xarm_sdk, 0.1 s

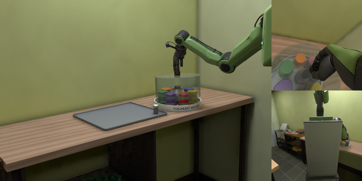R 557 -485 208, -1 5 -100, 29 -96 -5, 27, tips 15 26 124, 24 68 126, 6 69 125, -10 43 56. Base. Camera 235 1378 496, 29 -93 -21, -96 -29 -3
arm.set_servo_cartesian([557.0, -485.0, 208.2, -176.8, -0.3, 16.8])
arm.set_gripper_position(243)
arm.move_thumb(14.5, 26.0, 124.2)
arm.move_index(23.8, 68.0, 125.5)
arm.move_middle(5.9, 68.9, 125.2)
arm.move_ring(-10.3, 42.8, 55.9)
base.move(0.0, 0.0, 0.0)

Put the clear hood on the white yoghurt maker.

arm.set_servo_cartesian([556.7, -486.0, 194.0, -176.3, -0.5, 16.2])
arm.set_gripper_position(110)
arm.move_thumb(17.0, 45.3, 119.0)
arm.move_index(22.3, 58.5, 122.3)
arm.move_middle(5.4, 58.4, 121.9)
arm.move_ring(-10.4, 43.6, 55.9)
